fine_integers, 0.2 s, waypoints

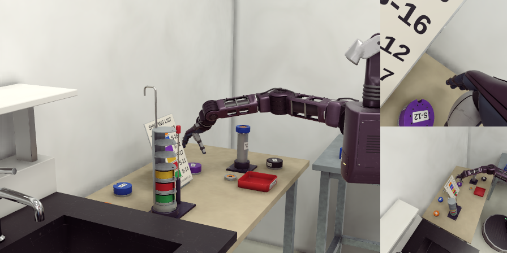R 639 -392 98, -4 -6 -100, 79 -61 0, 81, tips 9 -17 100, 18 97 101, 4 101 103, -13 107 94, -32 104 71. Base. Camera 391 1507 678, 13 -96 -24, -99 -14 0
63937,-39247,9823,27896,13635,-972,8060,929,-1706,10031,1833,9738,10058,366,10147,10335,-1281,10701,9402,-3184,10396,7084,0,0,0

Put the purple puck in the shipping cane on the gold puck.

63944,-39199,7778,28926,12114,-68,8060,1075,-1409,10199,1786,9392,10197,369,9547,10435,-1184,9901,9801,-3030,10142,7388,10,-18,2
